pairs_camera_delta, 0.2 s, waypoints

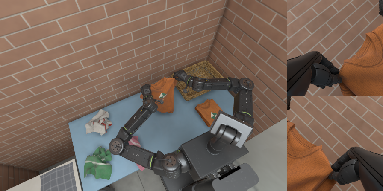R 221 -128 1170, -30 7 95, -56 -82 -12, 0, tips 12 34 104, 18 43 106, 3 42 105, -11 38 102, -24 40 92. L 26 -43 1135, -4 -5 100, 19 98 5, 0, tips 13 -35 105, 18 -44 106, 4 -36 103, -11 -38 102, -24 -40 92. Base. Camera 1328, -7 -52 -85

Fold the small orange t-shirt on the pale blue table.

R: position x=-18 y=-36 z=-25 rotation rx=+4.6 ry=-3.0 rz=+2.6 thumb thumb_x=+7 thumb_y=+38 thumb_z=-25 index index_x=-4 index_y=-24 index_z=-13 middle middle_x=+1 middle_y=-10 middle_z=-6 ring ring_x=+0 ring_y=+0 ring_z=+0 little little_x=+0 little_y=+1 little_z=+0 | L: position x=-20 y=-35 z=-26 rotation rx=+5.4 ry=-1.8 rz=-0.5 thumb thumb_x=+6 thumb_y=-42 thumb_z=-27 index index_x=-4 index_y=+27 index_z=-13 middle middle_x=+0 middle_y=+7 middle_z=-4 ring ring_x=+0 ring_y=+0 ring_z=+0 little little_x=+0 little_y=-1 little_z=+0 | base forward=+0 left=+0 turn_left=+0.0
